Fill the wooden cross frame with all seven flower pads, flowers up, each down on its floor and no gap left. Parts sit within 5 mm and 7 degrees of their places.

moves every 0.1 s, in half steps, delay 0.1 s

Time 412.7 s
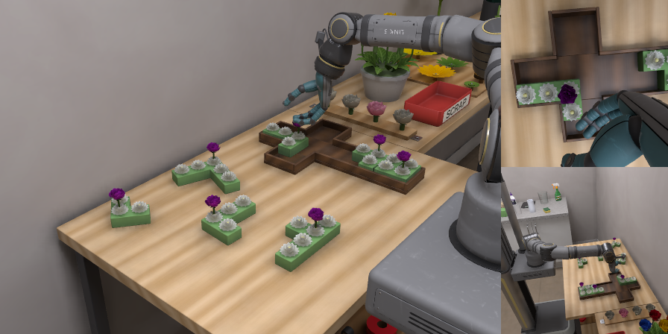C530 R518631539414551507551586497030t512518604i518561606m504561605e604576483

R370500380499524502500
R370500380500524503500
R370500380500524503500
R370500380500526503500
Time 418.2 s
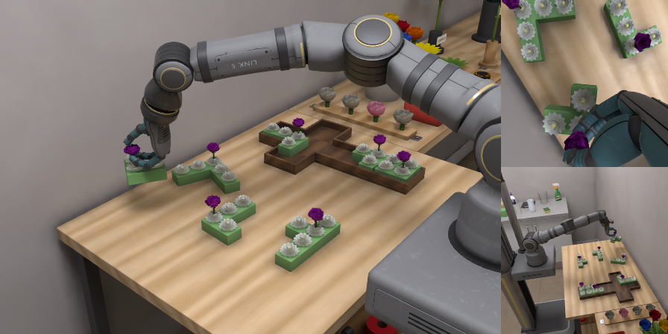C530 R450623489420547538542588480016t513523605i518552606m504552605e556568470

R653492592500466503500
R654498594500464503500
R653500595500464503500
R652500594500464503500
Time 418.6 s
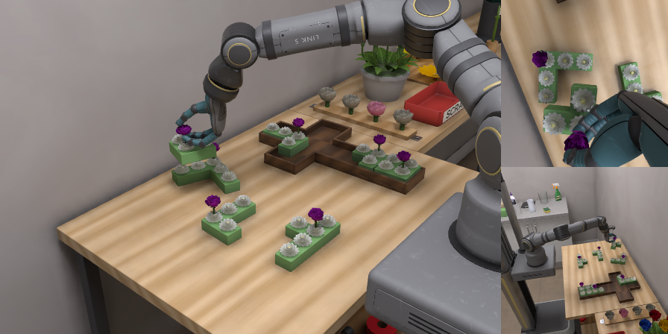C530 R474621504414545522544589489016t513523605i518552606m504552605e581565480

R652500594500466503500
R650500593500466503500
R648502592500466503500
R641516589500466503500
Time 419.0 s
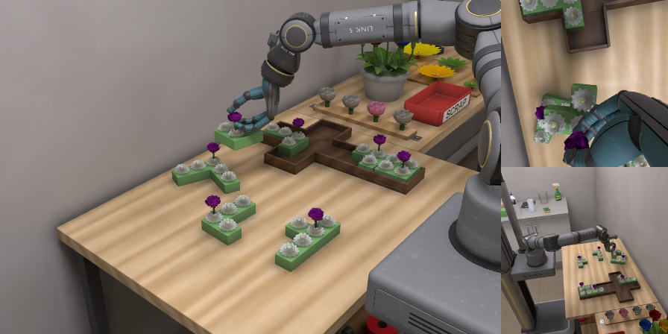C530 R498621518410544506544590497016t513523605i518552606m504552605e602571482

R629534580499470502500
R605548566499474502500
R580556550499480502500
R551548532
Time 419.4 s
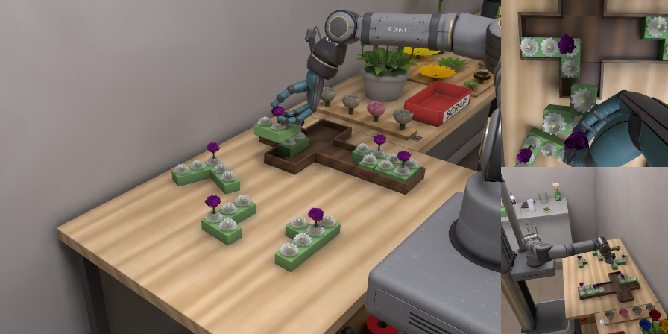C530 R518626530410543491543590504016t513523605i518552606m504552605e611579482

R529536518
R511520508
hold
hold
